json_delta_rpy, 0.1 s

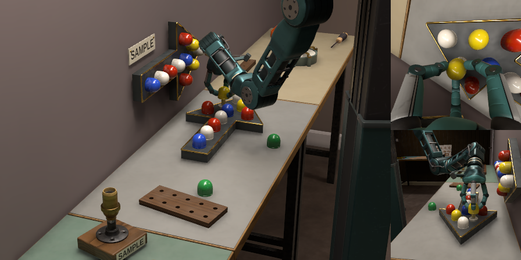R 274 -478 95, -10 -26 -96, 33 90 -28, 34, tips 0 -24 151, 23 13 152, -21 12 151. Base. Camera 330 1646 887, 2 -91 -41, -100 -2 0

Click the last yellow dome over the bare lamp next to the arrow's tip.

{"arm": {"position": {"x": 0.2, "y": 0.8, "z": -2.6}, "grip": 0.13, "middle": {"middle_x": 0.0, "middle_y": 1.0, "middle_z": 0.0}}}
